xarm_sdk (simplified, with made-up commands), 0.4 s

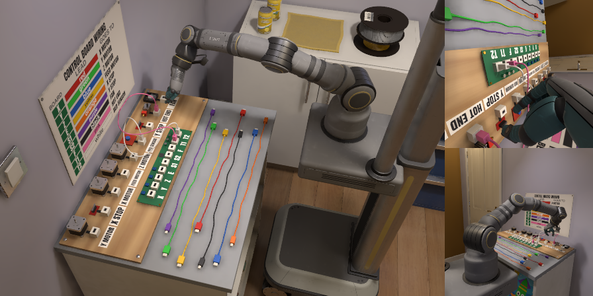R 644 47 970, 53 0 -85, -21 97 -14, 12, tips 12 22 105, 13 57 106, 5 36 58. Base. Camera 173 1101 1960, 17 -65 -74, -97 -26 0
arm.set_servo_cartesian([643.5, 47.4, 969.6, -170.9, 30.9, -163.0])
arm.set_gripper_position(129)
arm.move_thumb(12.5, 22.0, 104.5)
arm.move_index(12.9, 57.3, 105.8)
arm.move_middle(5.4, 36.3, 58.4)
base.move(0.0, 0.0, 0.0)

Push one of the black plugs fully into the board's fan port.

arm.set_servo_cartesian([587.5, 54.6, 1002.7, -163.5, 13.5, -147.8])
arm.set_gripper_position(128)
arm.move_thumb(12.8, 21.6, 104.1)
arm.move_index(12.8, 57.2, 105.8)
arm.move_middle(5.4, 36.0, 61.3)
base.move(0.1, -0.1, 0.0)
